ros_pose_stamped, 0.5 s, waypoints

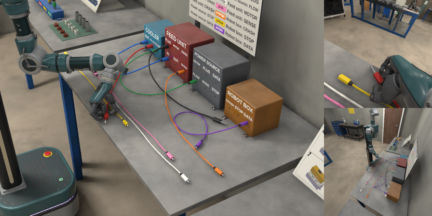R 263 -476 1, 7 -40 -91, -99 -15 -1, 22, tips 17 22 106, 17 72 108, 6 44 74, -10 40 66, -21 39 60. Base. Camera -222 -1772 989, 40 72 -57, 87 -49 0
pose: {position: {x: 0.2628, y: -0.4759, z: 0.0009}, orientation: {x: 0.742, y: -0.637, z: 0.162, w: 0.131}}
gripper: {position: 0.0217}
thumb: {thumb_x: 0.0168, thumb_y: 0.0215, thumb_z: 0.1061}
index: {index_x: 0.0165, index_y: 0.0724, index_z: 0.1078}
middle: {middle_x: 0.0064, middle_y: 0.0440, middle_z: 0.0738}
ring: {ring_x: -0.0097, ring_y: 0.0399, ring_z: 0.0659}
little: {little_x: -0.0210, little_y: 0.0385, little_z: 0.0595}
base: {forward: 0.0000, left: 0.0000, turn_left: 0.000}

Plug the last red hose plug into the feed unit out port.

pose: {position: {x: 0.2625, y: -0.4758, z: -0.0001}, orientation: {x: 0.742, y: -0.636, z: 0.163, w: 0.138}}
gripper: {position: 0.0192}
thumb: {thumb_x: 0.0168, thumb_y: 0.0245, thumb_z: 0.1061}
index: {index_x: 0.0165, index_y: 0.0694, index_z: 0.1078}
middle: {middle_x: 0.0065, middle_y: 0.0440, middle_z: 0.0739}
ring: {ring_x: -0.0098, ring_y: 0.0398, ring_z: 0.0659}
little: {little_x: -0.0207, little_y: 0.0386, little_z: 0.0596}
base: {forward: 0.0002, left: 0.0000, turn_left: 0.001}
